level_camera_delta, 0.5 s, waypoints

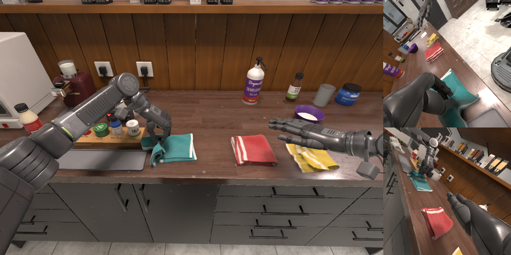R 304 410 375, -24 93 27, -62 -37 70, 30, tips 56 104 74, 27 143 96, 4 153 102, -17 145 97, -40 123 85. L -116 456 477, -10 100 0, -100 -10 1, 0, tips 21 -36 125, 23 -53 126, 6 -46 124, -10 -43 56, -22 -42 51. Base. Head 0 39. Camera 1443, 0 64 77, 100 0 0

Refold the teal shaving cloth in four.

R500500500500499500499t500500501m500500500r500500500l500500501 L506511501500500500500t497478490i498508496m499503496r500501503l501501502 B500500500 E501499
